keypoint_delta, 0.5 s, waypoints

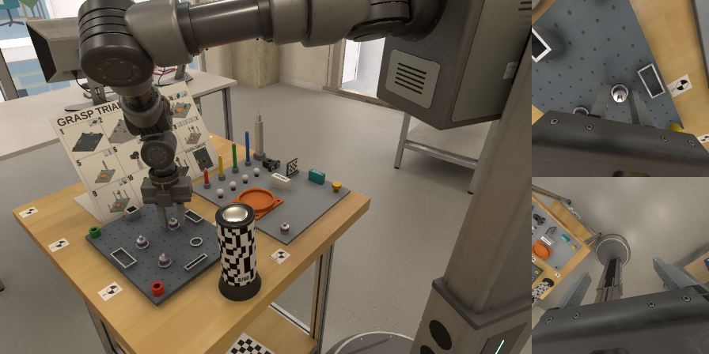R 500 112 986, 0 100 0, 94 0 34, 110. L -240 563 701, 0 100 0, 100 0 7, 33. Base. Camera 601, -1 53 85, 100 1 0

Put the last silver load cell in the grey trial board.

R500500500500500500500500500 L525463500495501499504501500 B500500500
